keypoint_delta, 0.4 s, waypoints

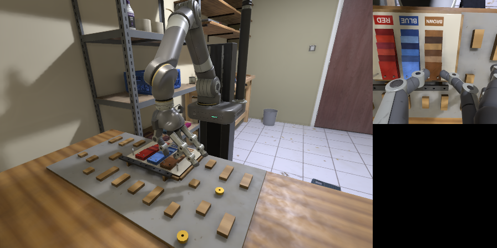R -68 325 579, 4 100 7, 83 0 -55, 23, tips 0 -24 176, 30 125 157, 0 22 178, -30 125 157. Base. Camera 408, -1 35 94, 100 3 0

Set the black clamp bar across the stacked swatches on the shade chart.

R485493504525500498490498478t500499500i500500500m500500500r500500500 B501500500
